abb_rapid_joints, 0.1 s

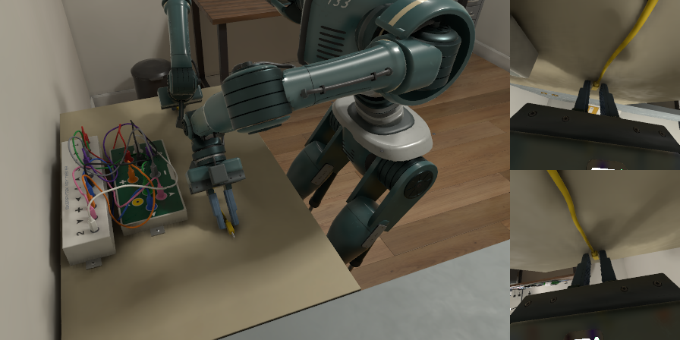R joints 96 34 -133 109 -108 95 -10, 382 -318 17, -2 -71 -71, 100 -2 -1, 18. L joints 92 9 -127 96 -93 99 -1, 388 169 15, -2 71 -70, -100 -3 0, 18. Torso joints 367. Base. Camera 540 736 634, -27 -72 -64, -94 35 -1
T_ROB_R: MoveAbsJ [96.0,34.2,-133.2,109.5,-107.9,95.3,-9.9], vmax, fine, tool0;
T_ROB_R: g_MoveTo 17.8;
T_ROB_L: MoveAbsJ [92.1,8.7,-126.9,95.6,-92.6,98.8,-1.3], vmax, fine, tool0;
T_ROB_L: g_MoveTo 17.8;
Set_torso [366.5];
Set_base [0.0,0.0,0.0];

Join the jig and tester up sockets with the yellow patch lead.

T_ROB_R: MoveAbsJ [95.2,34.3,-132.9,109.2,-108.5,95.3,-9.8], vmax, fine, tool0;
T_ROB_L: MoveAbsJ [92.1,8.2,-127.8,95.2,-92.4,97.8,-1.3], vmax, fine, tool0;
Set_torso [368.7];
Set_base [-0.1,0.0,0.0];
